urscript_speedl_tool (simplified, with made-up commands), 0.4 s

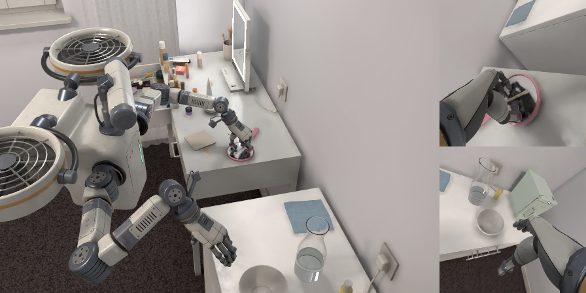R -28 1001 725, -1 100 0, 92 1 -40, 96, tips 15 -12 123, 21 106 124, 4 106 125, -13 107 122, -28 104 102. L 80 1248 1413, 0 100 0, -86 0 52, 20, tips 17 -23 107, 17 -72 108, 7 -44 73, -10 -41 63, -21 -38 57. Camera 1258, -1 65 76, 100 1 0

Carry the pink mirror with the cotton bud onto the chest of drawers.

right: speedl(in_tool([0.000, 0.000, 0.000, 0.00, 0.00, 0.00]), a=5)
right: rq_move(0)
right: set_thumb([0.000, 0.000, 0.000])
right: set_index([0.000, 0.000, 0.000])
right: set_middle([0.000, 0.000, 0.000])
right: set_ring([0.000, 0.000, 0.000])
right: set_little([0.000, 0.000, 0.000])
left: speedl(in_tool([-0.024, 0.003, -0.053, 0.02, -0.02, -0.04]), a=5)
left: rq_move(202)
left: set_thumb([0.000, 0.000, 0.000])
left: set_index([0.000, 0.000, 0.000])
left: set_middle([0.000, 0.000, 0.000])
left: set_ring([0.000, 0.002, 0.002])
left: set_little([0.000, -0.003, 0.004])
